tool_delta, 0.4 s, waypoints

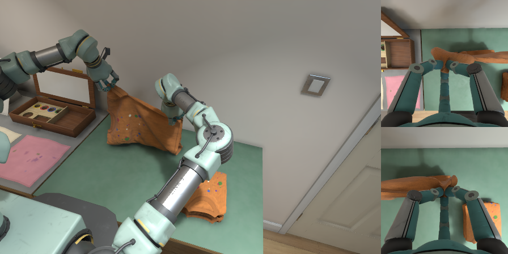R -11 585 765, 12 89 45, 72 23 -65, 3, tips 0 -10 144, 8 4 143, -8 4 144. L -303 494 839, 11 89 45, 95 -23 21, 4, tips 0 10 144, 9 -4 144, -8 -4 144. Base. Camera 819, 6 63 77, 100 -10 0

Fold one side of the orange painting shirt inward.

R547474459508514500497t500508495i488493492m514493491 L550528459492514500496t500490495i487507492m514507491 B500500500
